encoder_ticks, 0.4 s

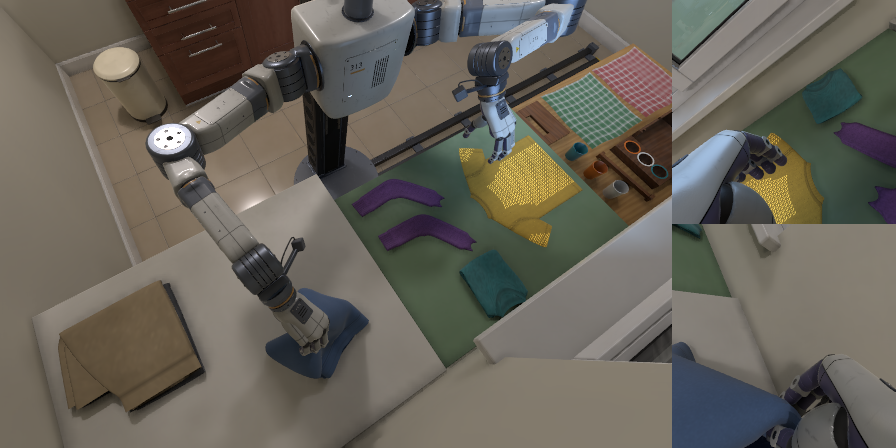R joints 111 69 -108 82 97 -45 -24, 652 -461 180, 26 -21 -94, 85 52 12, 4, tips 17 39 124, 20 60 126, 4 57 125, -12 53 121, -28 53 109. L joints 111 51 -89 132 74 -93 87, 454 164 212, 0 0 -100, -99 -14 0, 83, tips 15 2 125, 21 -96 125, 4 -96 125, -13 -96 122, -28 -97 106. Torso joints 595. Base. Camera 699 -446 914, -31 20 -93, 49 87 3
3312,2831,814,2981,3146,1532,1775,4,17,39,124,20,60,126,4,57,125,-12,53,121,-28,53,109,3306,2630,1040,3549,2891,988,3039,83,15,2,125,21,-96,125,4,-96,125,-13,-96,122,-28,-97,106,595,0,0,2048

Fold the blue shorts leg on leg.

3311,2841,814,2990,3140,1537,1782,0,19,67,110,20,40,118,5,49,121,-12,52,120,-27,53,109,3306,2630,1040,3550,2891,988,3039,83,15,2,125,21,-95,125,4,-96,125,-12,-97,122,-28,-97,106,595,0,0,2048
